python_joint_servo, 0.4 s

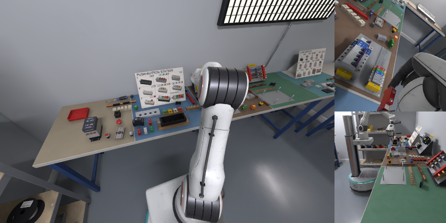R joints 27 23 98 -61 67 79, 542 -382 983, 0 1 -100, -20 -98 -1, 32, tips 22 30 177, 21 102 178, 9 64 89, -14 61 79, -31 60 72. Torso joints 518. Base. Head -19 45. Camera 19 129 1588, 67 -23 -71, -32 -95 0
arm.servo_j([0.472, 0.397, 1.704, -1.071, 1.169, 1.386])
arm.gripper.move(0.032)
arm.move_thumb(0.022, 0.030, 0.177)
arm.move_index(0.021, 0.102, 0.178)
arm.move_middle(0.009, 0.064, 0.089)
arm.move_ring(-0.014, 0.061, 0.079)
arm.move_little(-0.031, 0.060, 0.072)
torso.move(0.518)
base.move(0.000, 0.000, 0.000)
head.move(-0.329, 0.784)

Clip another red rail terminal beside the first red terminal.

arm.servo_j([0.636, 0.337, 1.793, -0.869, 0.665, 0.968])
arm.gripper.move(0.016)
arm.move_thumb(0.022, 0.040, 0.175)
arm.move_index(0.022, 0.092, 0.176)
arm.move_ring(-0.014, 0.060, 0.080)
head.move(-0.327, 0.784)
